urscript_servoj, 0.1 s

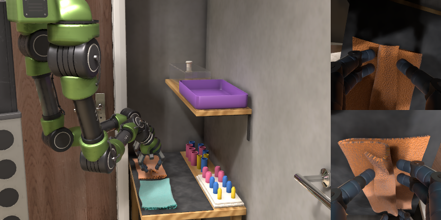R joints -45 15 83 -35 -67 -104, 520 154 782, 16 25 -95, -94 34 -6, 30, tips 0 -24 145, 12 23 146, -12 23 146. L joints 7 3 99 0 -54 153, 577 326 784, 14 31 -94, 97 -22 8, 30, tips 0 24 145, 12 -23 147, -12 -23 146. Torso joints 588. Base. Camera -291 -1408 1480, 48 85 -24, 87 -49 0
servoj([-0.7929, 0.2668, 1.4505, -0.6158, -1.1772, -1.8158]) # right
rq_move(193) # right
set_thumb([0.000, -0.024, 0.145]) # right
set_index([0.012, 0.023, 0.146]) # right
set_middle([-0.012, 0.023, 0.146]) # right
servoj([0.1282, 0.0443, 1.7288, -0.0015, -0.9356, 2.6785]) # left
rq_move(194) # left
set_thumb([0.000, 0.024, 0.145]) # left
set_index([0.012, -0.023, 0.147]) # left
set_middle([-0.012, -0.023, 0.146]) # left
set_torso([0.588])
set_base([0.000, 0.000, 0.0000])

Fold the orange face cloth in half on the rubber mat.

servoj([-0.7670, 0.2794, 1.4484, -0.5458, -1.1843, -1.8557]) # right
rq_move(178) # right
set_thumb([0.000, -0.029, 0.145]) # right
set_index([0.012, 0.028, 0.146]) # right
set_middle([-0.012, 0.027, 0.146]) # right
servoj([0.1080, 0.0706, 1.7146, -0.0358, -0.9947, 2.7092]) # left
rq_move(178) # left
set_thumb([0.000, 0.029, 0.145]) # left
set_index([0.012, -0.028, 0.147]) # left
set_middle([-0.012, -0.028, 0.146]) # left
set_base([0.000, 0.000, 0.0001])
